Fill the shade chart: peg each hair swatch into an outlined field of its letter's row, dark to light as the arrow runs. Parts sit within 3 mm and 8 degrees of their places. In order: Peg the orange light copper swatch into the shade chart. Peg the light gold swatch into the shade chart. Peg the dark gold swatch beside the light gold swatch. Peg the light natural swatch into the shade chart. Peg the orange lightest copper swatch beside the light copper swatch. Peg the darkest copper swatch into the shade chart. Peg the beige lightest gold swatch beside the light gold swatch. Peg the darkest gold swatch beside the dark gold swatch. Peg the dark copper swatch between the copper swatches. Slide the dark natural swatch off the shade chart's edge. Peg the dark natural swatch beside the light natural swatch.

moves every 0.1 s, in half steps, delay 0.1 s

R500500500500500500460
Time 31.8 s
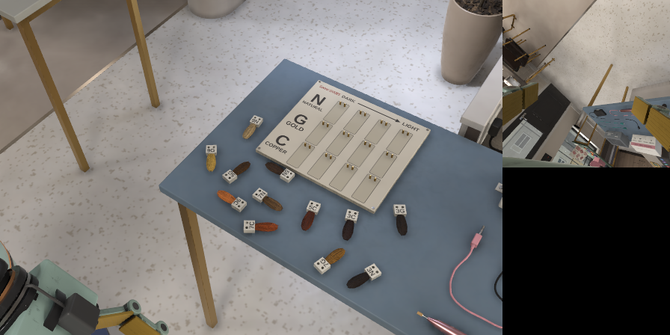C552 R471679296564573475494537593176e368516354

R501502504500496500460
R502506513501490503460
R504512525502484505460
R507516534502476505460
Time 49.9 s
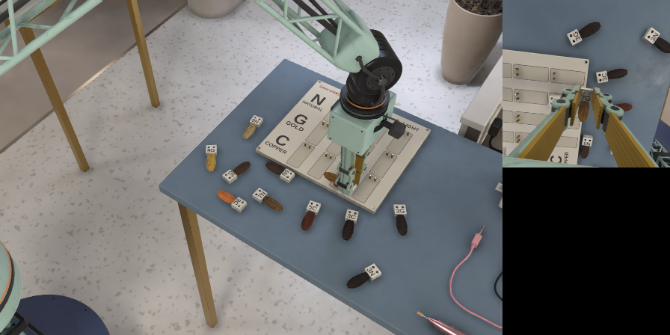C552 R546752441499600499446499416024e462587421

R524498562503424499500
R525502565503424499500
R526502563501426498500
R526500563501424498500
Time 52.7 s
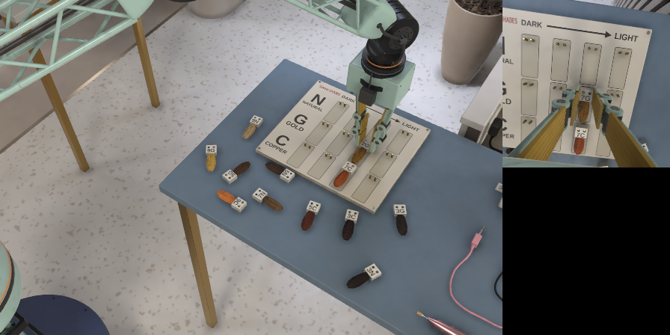C552 R560761477500600500581500442024e468612442

hold
R500504500500500500500
hold
hold
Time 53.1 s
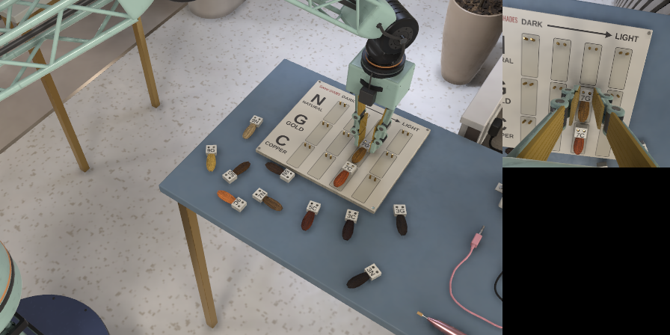C552 R560762477500600500582500442039e468613442

hold
R500494500
R500486500
R491474497
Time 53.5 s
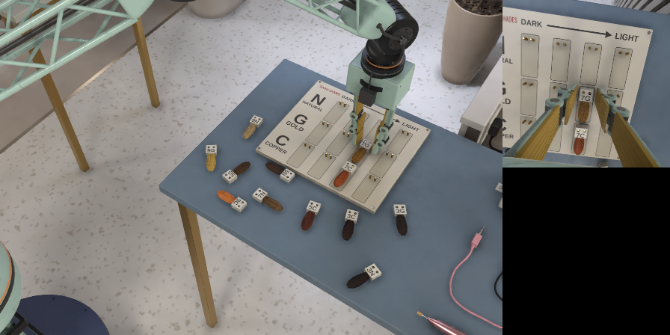C552 R560761477500600500582500442040e468612442

R475468493500502500500
R453466489500504500500
R433472484499504502500
R416478480499506502500
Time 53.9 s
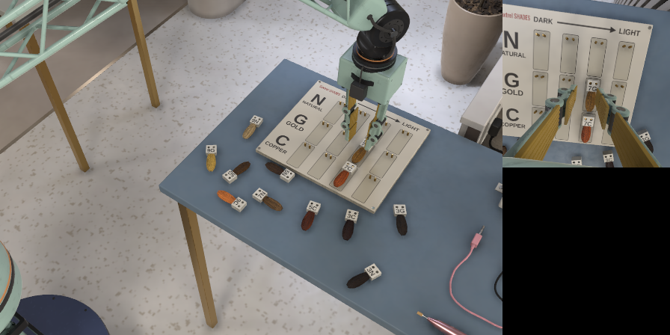C552 R552755475501600500580499441040e463600440

R399484474499506502500
R387488471499508502500
R383494472499508504500
R383498472498508506500
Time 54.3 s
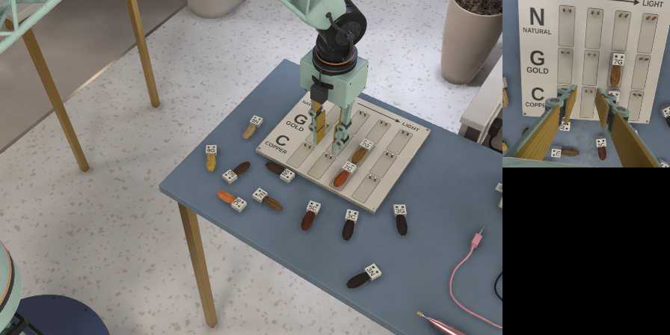C552 R532752470503600501578498437040e455586439

R384500473498508506500
R385500471498508506500
R385500471498508506500
R385502471498506506500
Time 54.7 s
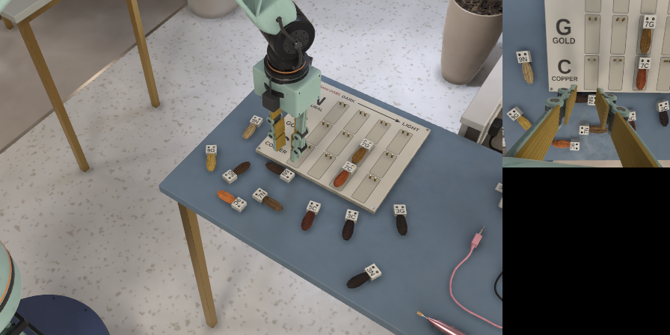C552 R508752464503600501574498433040e446572438

R385504471498506506500
R393508473498508506500
R408514477
R430524483498504506500
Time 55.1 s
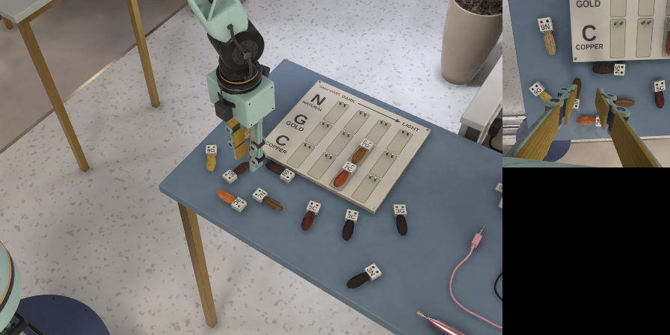C552 R486753458503600500570498429040e438563437

R449534488500504506500
R470540493
R489540496
R496532499
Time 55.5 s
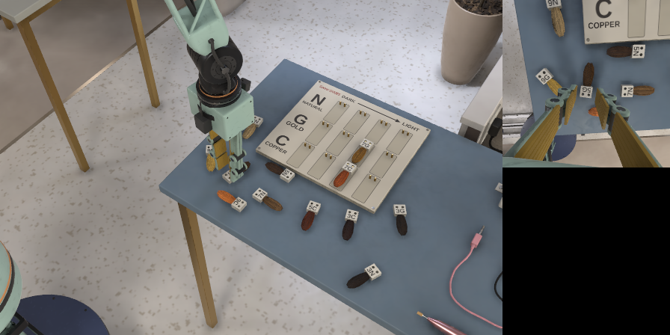C552 R476760456501600500569500427040e438564439

R500524500
R500512500
hold
hold
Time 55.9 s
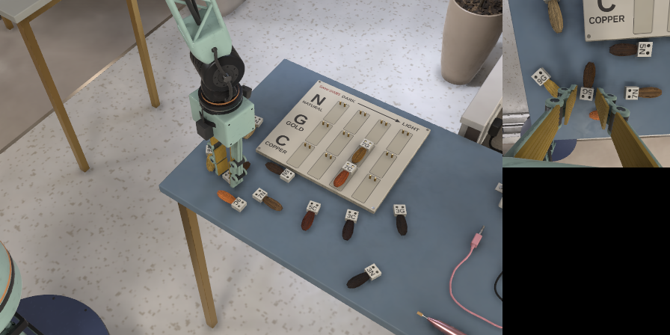C552 R476764456500600500569500427040e441568440

hold
R500500500500500500460
hold
hold
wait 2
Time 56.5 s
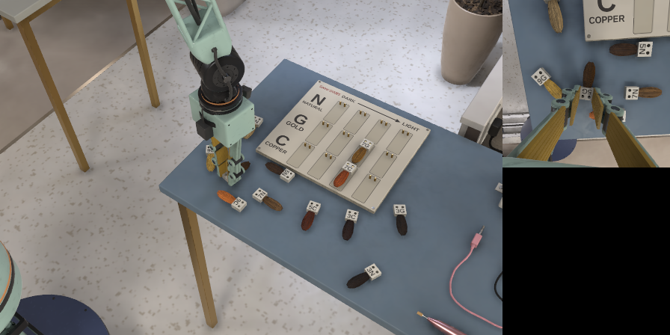C552 R476764456500600500569500427025e441568440

hold
R500494500
R500482500
R506470502500506500500
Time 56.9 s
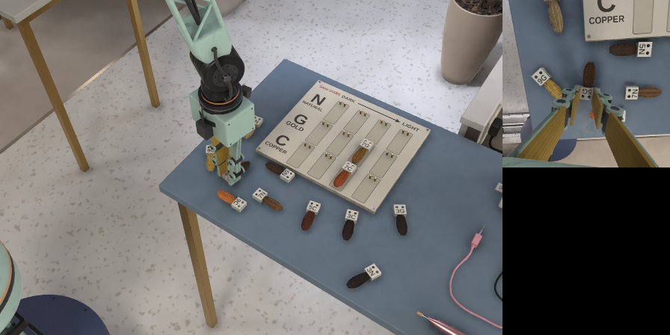C552 R476763456500600500569500427024e441568440

R514460507500518500500
R526460512499532502500
R539464516499544502500
R552474521500558500500
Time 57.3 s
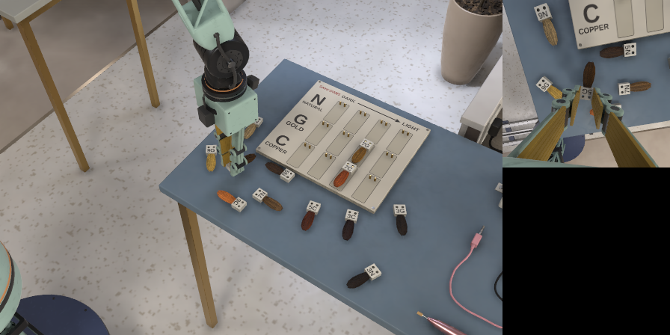C552 R480756458500600500556500417024e438563438

R561482525500568500500
R566492529501574498500
R568496529501578498500
R566500529499578496500
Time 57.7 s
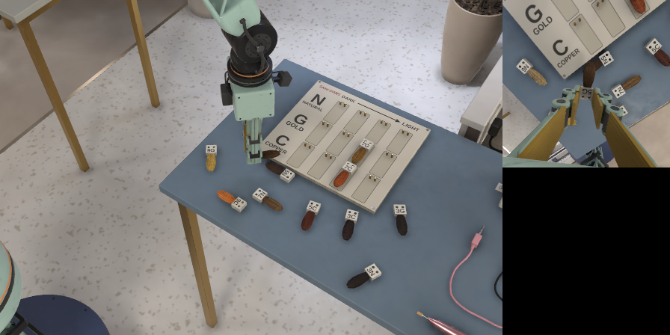C552 R493752463499600500509500400024e439565438

R567502527499578496500
R567502527501576496500
R567502527501578496500
R566500529501578496500
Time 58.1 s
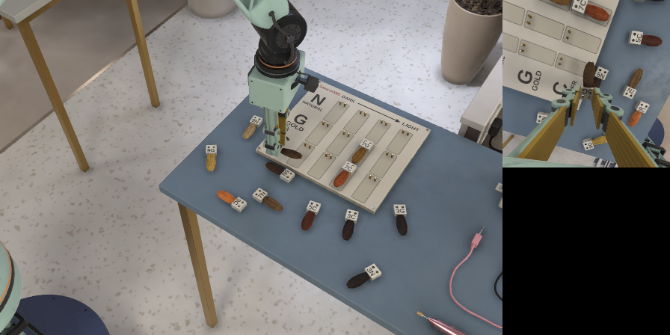C552 R506752469499600499454499411024e444571440

R566500529501578496500
R566502529501576496500
R567500527501576496500
R566500529501578496500
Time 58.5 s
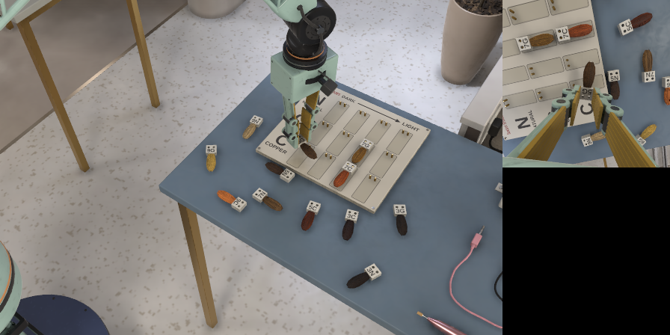C552 R520752474499600499414498450024e449579442

R566500529501578496500
R566504529501576496500
R567504527501576496500
R563508525501574496500
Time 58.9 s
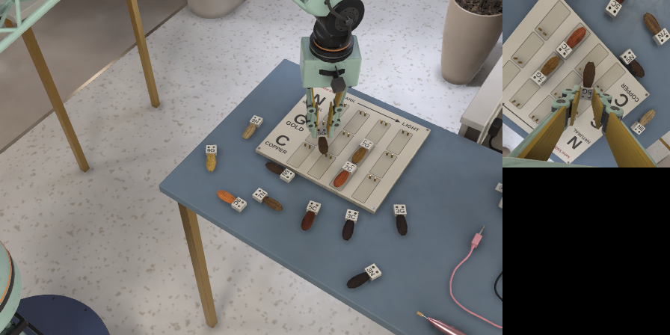C552 R534752480499600499400499504024e454588444

R557508525501566496500
R546510521501554496500
R535510515501542496500
R526508510501530496500
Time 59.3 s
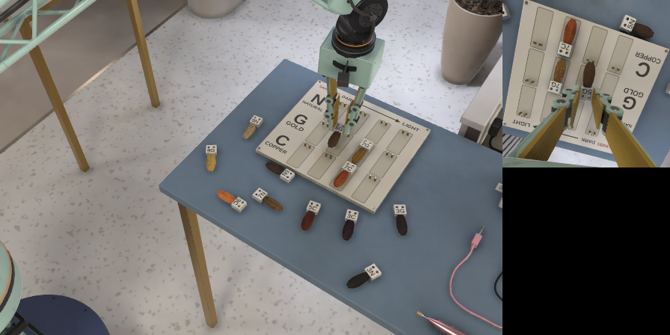C552 R545754485499600499412499547024e459598446

R517506506501518498500
R509502503501510498500
hold
hold
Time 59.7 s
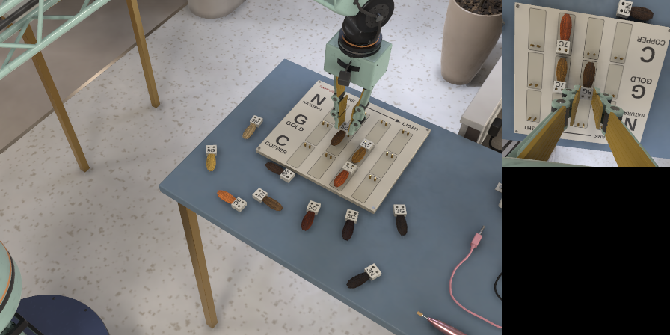C552 R548755486500600500418500558024e461601447

hold
hold
R500510500
R500518500
R500520500
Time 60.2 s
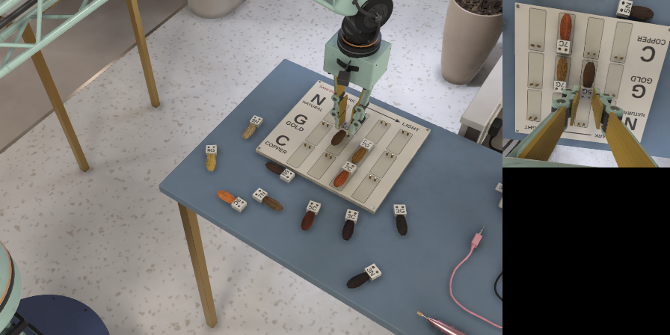C552 R548755486500600500418500558024e461601447

R498514499
R500514500
R500516500
R500516500
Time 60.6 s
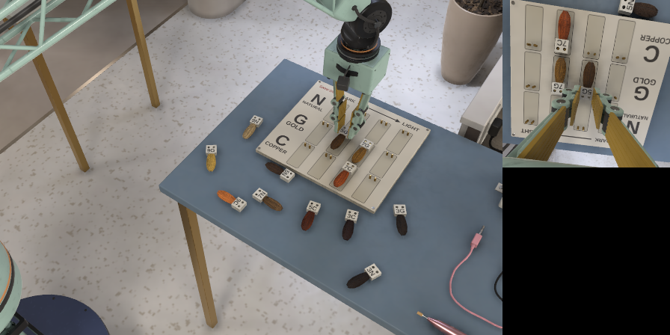C552 R548759486500600500418500558024e462604447

R500516500
hold
R500504500
hold
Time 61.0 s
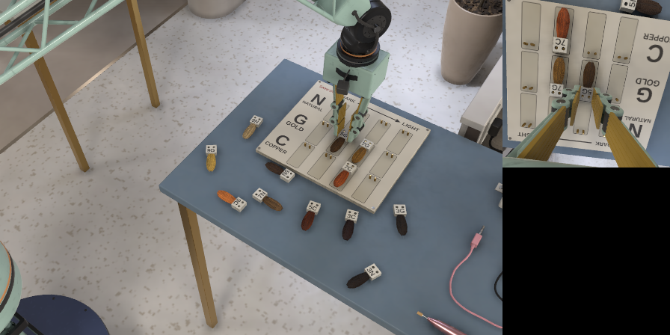C552 R548761486500600500418500558024e462605448

hold
R500504500500500500515
hold
hold
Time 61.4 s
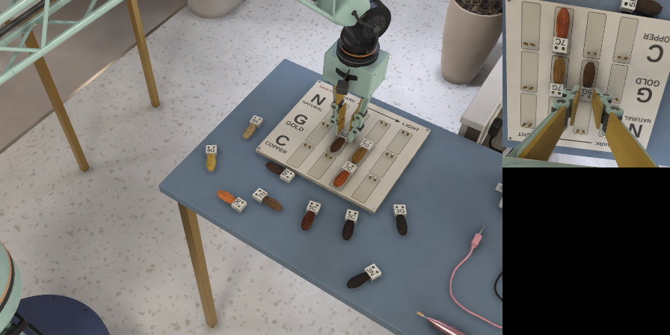C552 R548761486500600500418500558024e462605448

hold
hold
hold
R500496500
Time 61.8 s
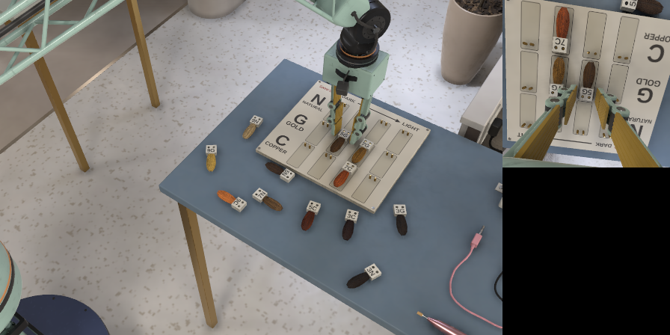C552 R548762486500600500418500558040e462605448

R500486500
R493476495500494500500
R482468485500486500500
R465468472500472500500
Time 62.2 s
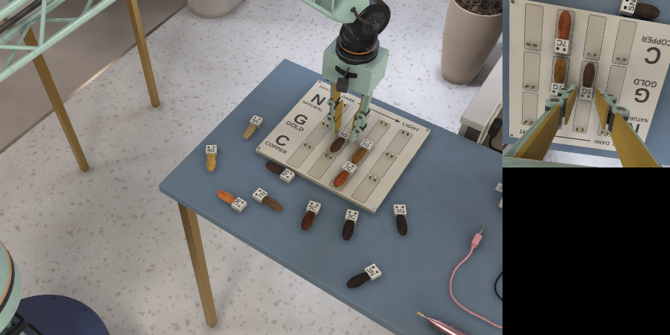C552 R547758485500600500417500555040e462603447

R451470461500460500500
R436478449499450502500
R423484438499440502500
R417490431499432504500
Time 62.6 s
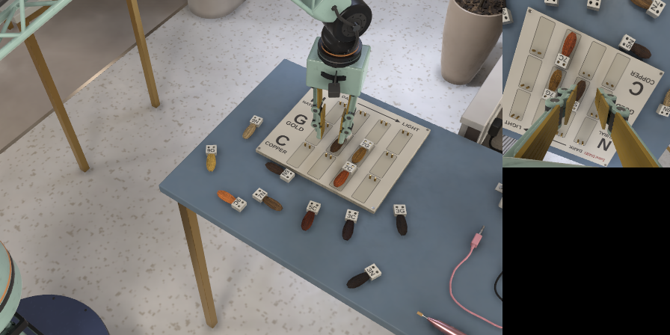C552 R536753476502600500404501527040e456590443

R415494430497430503500
R415498430497432503500
R414500432496432505500
R415500430496432505500
